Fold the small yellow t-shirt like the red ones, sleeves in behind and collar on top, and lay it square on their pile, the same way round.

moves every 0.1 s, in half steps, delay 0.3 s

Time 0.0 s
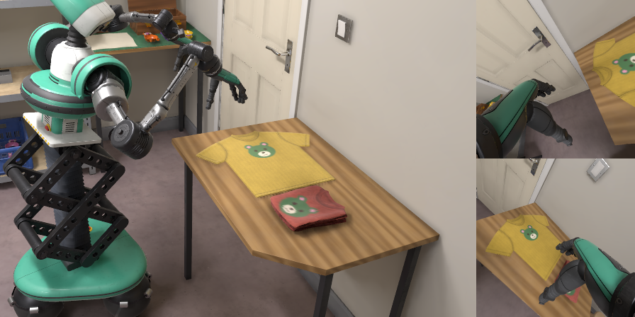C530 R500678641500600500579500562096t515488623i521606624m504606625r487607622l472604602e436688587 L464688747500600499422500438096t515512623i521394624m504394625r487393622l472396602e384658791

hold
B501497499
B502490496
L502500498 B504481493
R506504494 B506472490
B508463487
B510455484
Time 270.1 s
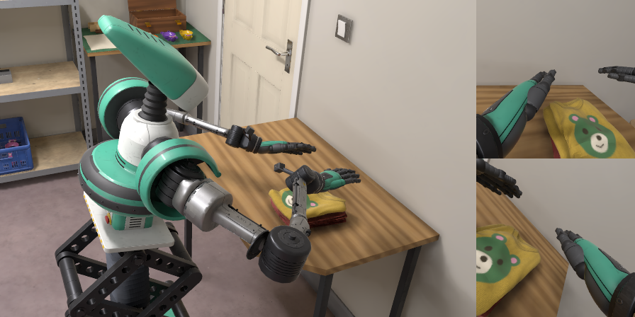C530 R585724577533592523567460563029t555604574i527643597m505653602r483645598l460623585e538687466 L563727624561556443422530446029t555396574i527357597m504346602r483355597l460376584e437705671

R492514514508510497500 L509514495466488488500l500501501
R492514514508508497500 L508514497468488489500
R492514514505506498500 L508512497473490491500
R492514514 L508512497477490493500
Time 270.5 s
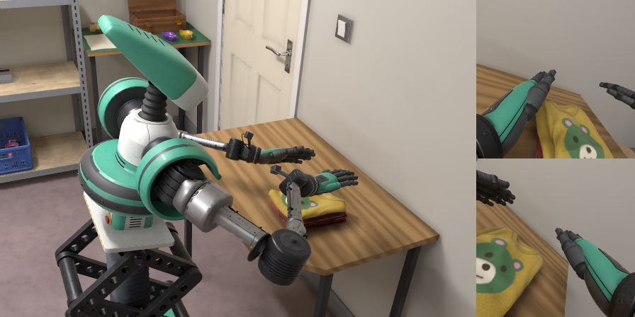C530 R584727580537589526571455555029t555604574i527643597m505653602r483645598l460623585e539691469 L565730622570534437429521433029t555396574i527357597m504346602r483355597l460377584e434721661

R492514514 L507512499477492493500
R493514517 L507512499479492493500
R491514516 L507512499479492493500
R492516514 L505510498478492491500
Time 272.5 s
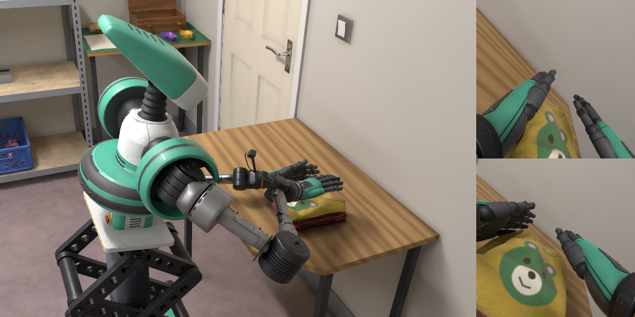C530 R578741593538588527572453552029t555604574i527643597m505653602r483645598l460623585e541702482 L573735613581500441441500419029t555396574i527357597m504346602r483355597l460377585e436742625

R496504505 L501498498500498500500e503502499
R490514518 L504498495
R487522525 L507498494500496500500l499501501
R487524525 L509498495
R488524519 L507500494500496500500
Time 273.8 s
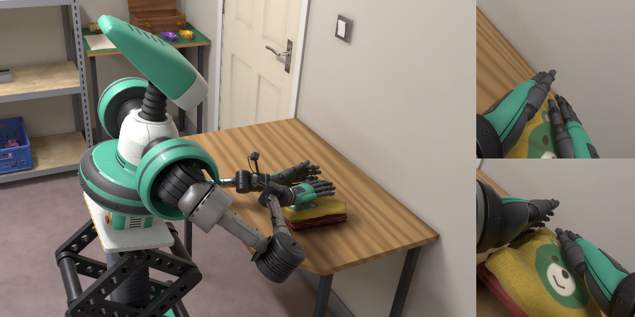C530 R574751600538588527572453552029t555604574i527643597m505653602r483645598l460623585e540709489 L575735611584500445445500416029t555396574i527357597m504346602r483355597l460377585e438743618

R500514500
R498512499 L501500498
R498512499 Ll501500500
R499512502
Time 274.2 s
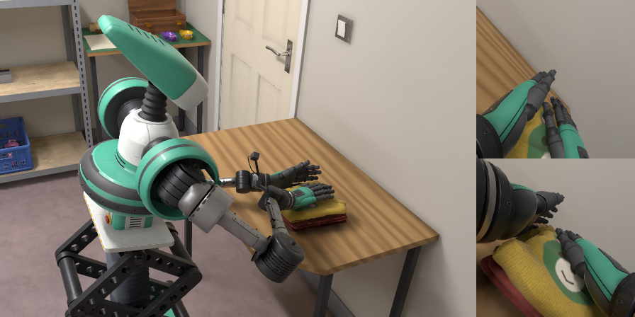C530 R574755601538588527572453552029t555604574i527643597m505653602r483645598l460623585e539710490 L575735611584500445445500416029t555396574i527357597m504346602r483355597l460378585e438743618

R500512500
R500508500
hold
R500500500 Ll499500500
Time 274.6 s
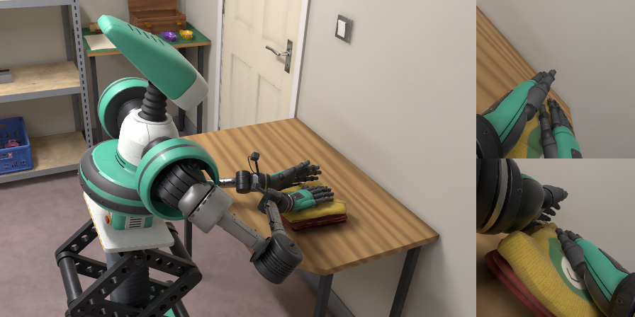C530 R574757601538588527572453552029t555604574i527643597m505653602r483645598l460623585e539711491 L576735610584500445445500416029t555396574i527357597m504346602r483355597l461377585e438743618

Rt501499501
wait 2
R500502500
R500506500
R500508500 L499500502
R498508499 L497500503
R497506501 L494498510
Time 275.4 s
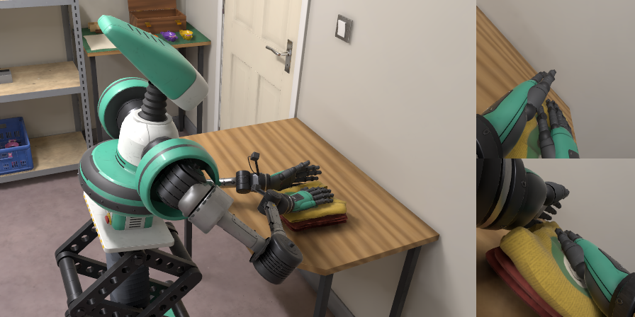C530 R574758601538588527572453552030t556604575i527643597m505653602r483645598l460623585e538712491 L576735610584500445445500416029t555396574i527357597m504346602r483355597l460377585e438743618

R499506502 L490496518
L485494526
L480492533
Rt500501500 L479488535500502500500
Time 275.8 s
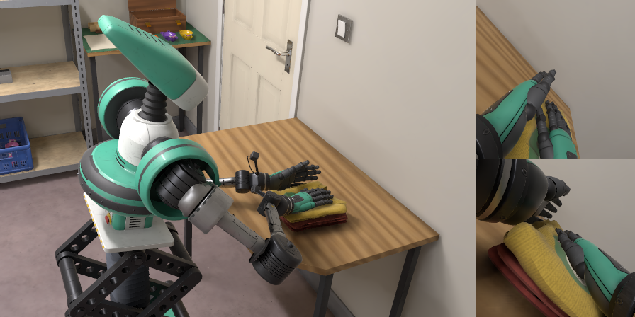C530 R574759601538588527572453551030t556604575i527643597m505653602r483645598l460623585e538712491 L575735612584500445445499416029t555396574i527357597m504346602r483355597l460377585e437743620

L478486536500504500500
L474478541500504500500
R499504502 L469472543500504500500
L466466544500506500500
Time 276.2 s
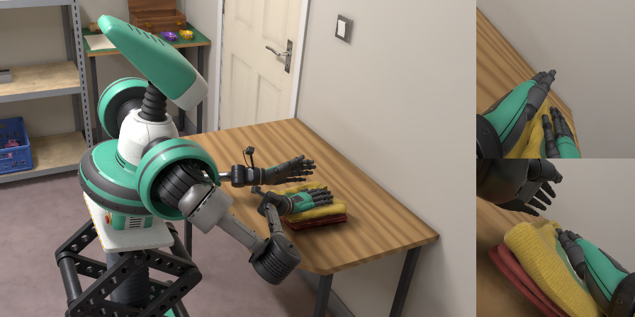C530 R574760601538588527572453551029t555604574i527643597m505653602r483645598l460623585e538712491 L570732619583500444444500417029t555396574i527357597m504346602r483355597l460377585e433741629

L469466543
L481478529
R498504499t501499501 L494494510500502500500
hold
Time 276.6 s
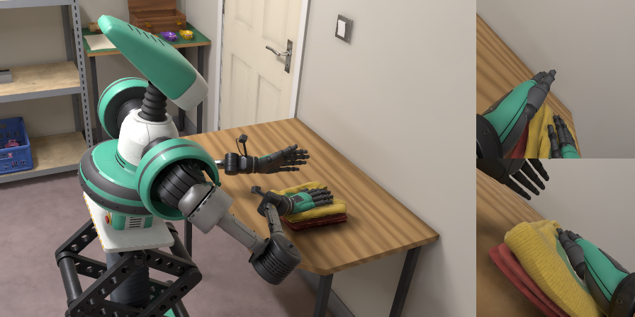C530 R574760601538588527572453551029t555604574i527643597m505653602r483645598l460623585e538712491 L564726628581500442442500419029t555396574i527357597m504346602r483355597l460377585e426735642

Rt502499501
hold
hold
hold
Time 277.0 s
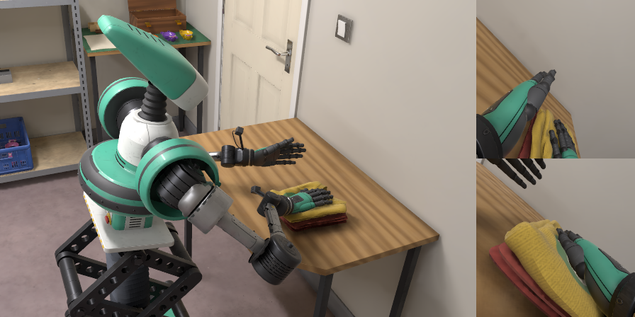C530 R574760601538588527572453551029t555604574i527644597m505653602r483645598l460623585e538712491 L562724631581500441441499419029t555396574i527357597m504346602r483355597l460377585e425734644

R500498500 L497496503513502505500e496476535
R500490500 L491492507524506510500
R500482500 L489490511528508510500
R500476500 L487494510530508512500
R502468501 L487492510530506512500
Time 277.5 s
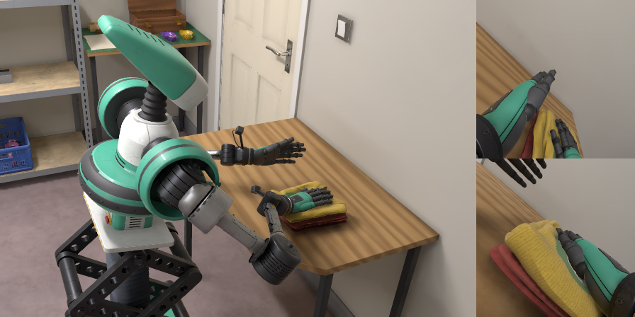C530 R574759601538588527572453551029t556604574i527644597m505653602r483645598l460623585e538712491 L561723631580506440440503420029t555396574i527357597m504346602r483355597l460377585e425732647

R501464498t499500500e510482496 L487492510530506512500
R501456492e512476488 L490492509528508512500
R505448483e510474480 L490490509528508512500
R508442475e508472471 L488490508530508512500
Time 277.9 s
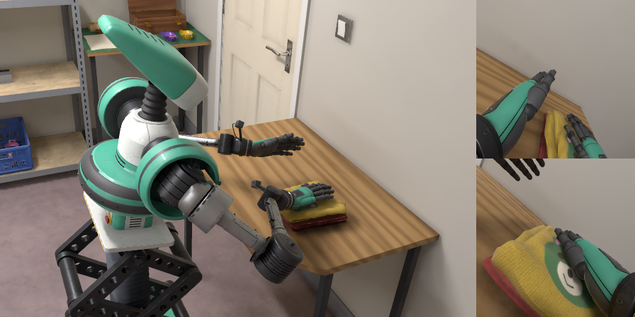C530 R574754601538588527572453551030t556603575i527643597m505653602r483645598l460623585e539711491 L559723633576526440435515425029t555396574i527357597m504346602r483355597l460377585e424720661

R511442468e507468464 L488492508530508512500
R513448464496496500500 L490492509528506512500
R514456467492490503500 L491492507528506512500
R514460467490488504500 L489490506530508512500
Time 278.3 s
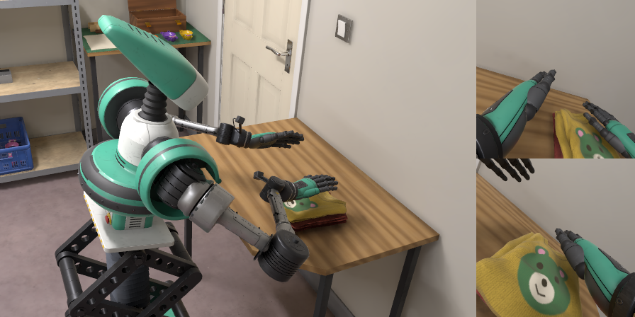C530 R576741596538588527572453552030t555604575i527643597m505653602r483645598l460623585e541703484 L556721635568547444429525435029t555396574i527357597m504346602r483355597l460377585e425703672

R514460467490488504500 L488492508530508512500
R515460465490488504500 L489492506528508512500
R514462462490488504500 L489492506528508512500
R516464461490488504500 L491492507530506511500
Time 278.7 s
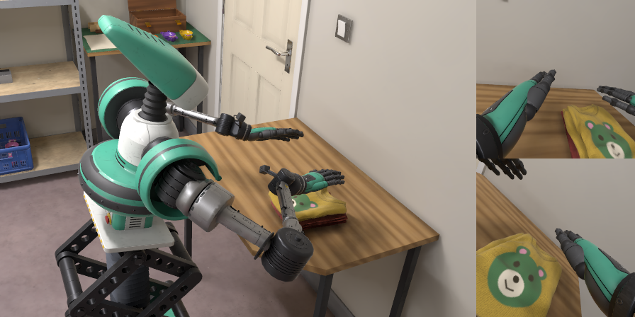C530 R578732588534591524568459561030t555604575i527643597m505653602r483645598l460623585e542695476 L553720637561564453423532444029t555396574i527357597m504346602r483355597l460377585e426694676

R517466459490488504500 L491490505530506511500
R518468458490490502500 L490490504528508512500
R519472456490490502500 L490492504528508512500
R519476456490488504500 L491492505528506512500
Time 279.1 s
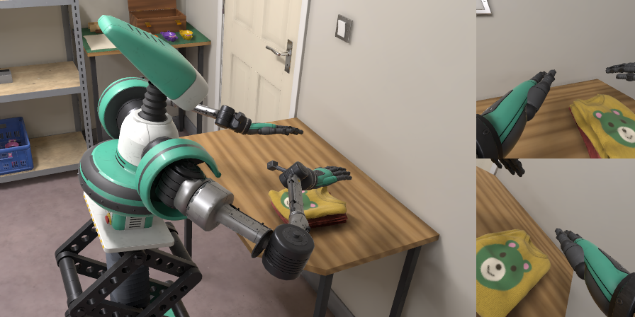C530 R581725581530593520564465569030t555604575i527643597m505653602r483645598l460623585e540688470 L551719639554576464419536454029t555396574i527357597m504346602r483355597l460377585e426689677

R519478454490488504500 L491494505528506512500
R520482452490490504500 L490494504530508512500
R519486454490490504500 L491492505528508512500
R512492470 L495494502517504507500
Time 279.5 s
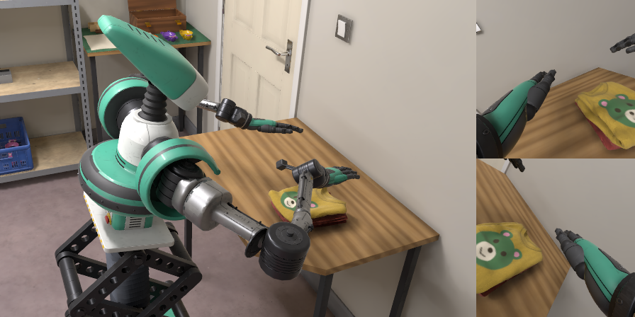C530 R585719570526596515557473578030t555604575i527643597m505653602r483645598l460623585e536680462 L548718641544588481413536468029t555396574i527357597m504346602r483355597l460377585e428686678

hold
hold
hold
hold
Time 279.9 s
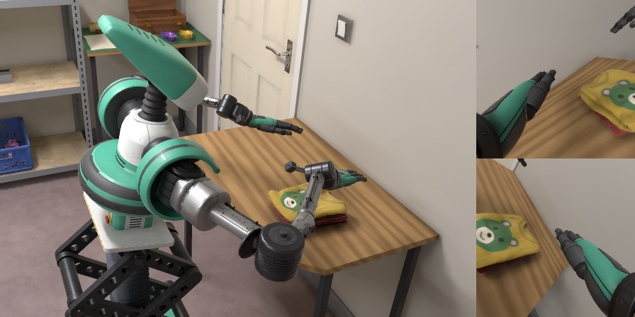C530 R588717563523597511554477581030t555604575i527643597m505653602r483645598l460623585e534678458 L547717641538592491410535476029t555396574i527357597m504346602r483355597l460377585e430685679

R500498500
L500498500
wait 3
Rt503499501i499498502m500500501
Rt519481511i498490510m499494507r500498502
Rt521453530i496477520m499482516r502489510l502497504
Rt500425543i495469522m499466520r503479517l505493509
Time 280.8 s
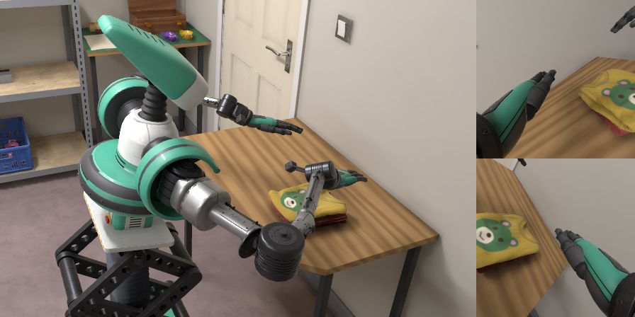C530 R588717563523597511554477581030t555604575i527643597m505653602r483645598l460623585e534678459 L547717642538592491410535476029t555396574i527357597m504346602r483355597l460377585e430685679

Rt456411540i497478515m500465516r504474518l509487514
Rt442429521i498484508m500476508r503480511l509485513
Rt459459504m500486502r502482507l506490508
Rt483481496l503494504
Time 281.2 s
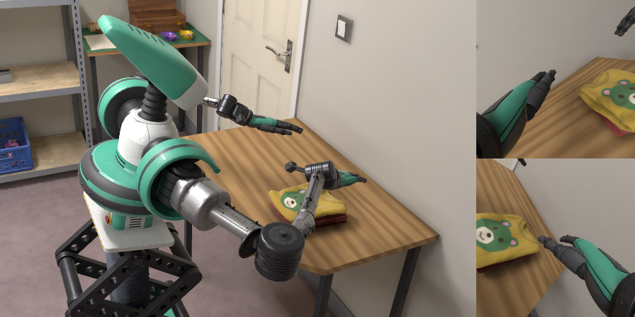C530 R588717563523597511554478581061t571546612i522617619m504627621r485629611l463618591e534678459 L547717642538592491410535476029t555396574i527357597m504346602r483355597l460377585e430685679

Rt491493498
hold
Lt501500500i500500501
Lt513510505i499505506m500503503r500501501
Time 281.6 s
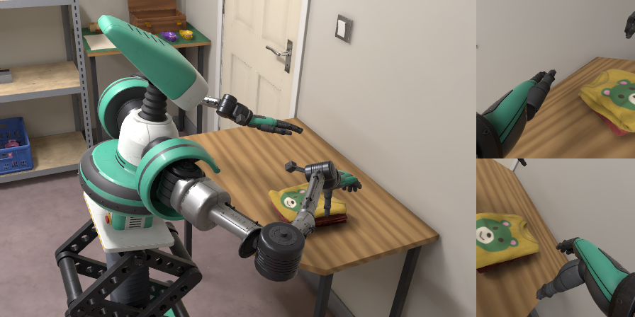C530 R588717563523597511554478581096t521491624i521606624m504607625r487608621l471605602e534678459 L547717642538592491410535476029t555396574i527357597m504346602r483355597l460377585e430685679

Lt523536522i497516516m500512511r501507507l501501502
Lt511565540i496525521m500527519r503518515l504505506
Lt475586544i495531520m500538518r504522517l508511512
Lt444582529m500530512r503525515l509512512
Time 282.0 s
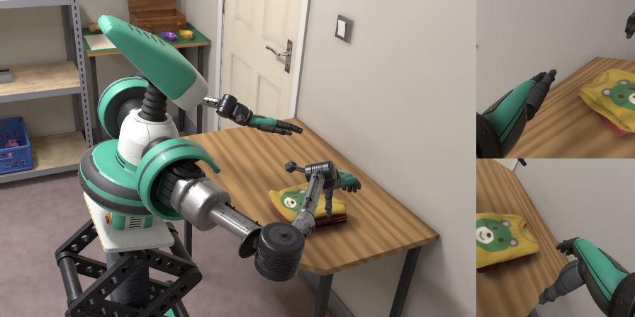C530 R588717563523597511554477581096t515488623i521606624m504607625r487607621l472604602e534678459 L547717642538592491410535476032t563401578i526360601m504348604r483356598l460377585e430685679

Lt450550512m500518505l508513510
Lt472527498m500508501r501514505
Lt488511497l502503503
Lt493506498l501502502
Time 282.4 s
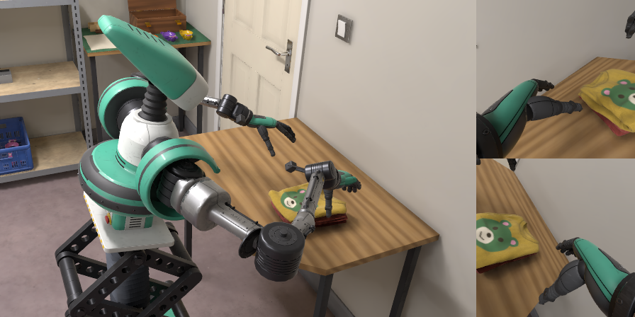C530 R588717563523597511554477581096t515488623i521606624m504607625r487607621l472604602e534678459 L547717641538592491410535476091t537496626i521392623m504388625r487383618l469389597e430685679

Ll501501501
hold
hold
hold
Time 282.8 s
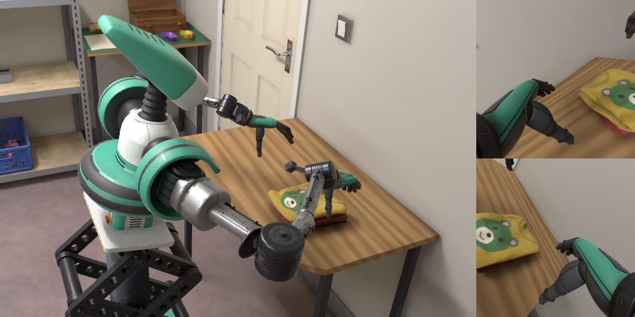C530 R588717563523597511554477581096t515488623i521606624m504607625r487607621l472604602e534678459 L547717642538592491410535476096t517512623i521393624m504393625r487393621l472395602e430685679

hold
hold
hold
hold
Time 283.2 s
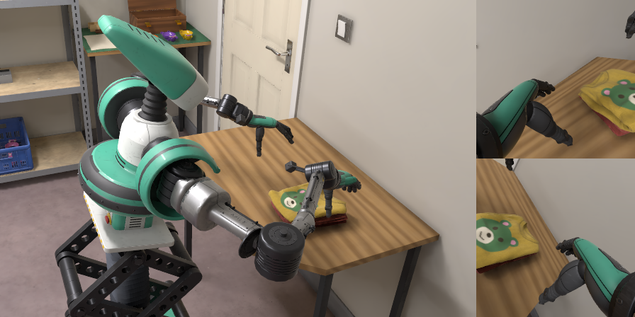C530 R588717563523597511554477581096t515488623i521606624m504607625r487607621l472604602e534678459 L547717642538592491410535476096t516512623i521393624m504393625r487393621l472396602e430685679

hold
hold
hold
hold
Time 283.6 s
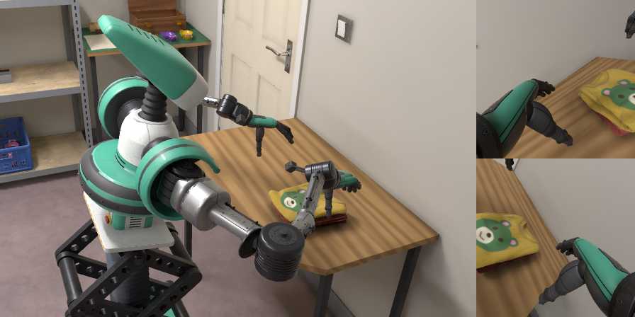C530 R588717563523597511554477581096t515488623i521606624m504607625r487607621l472604602e534678459 L547717642538592491410535476096t516512623i521393624m504393625r487393621l472396602e430685679

done
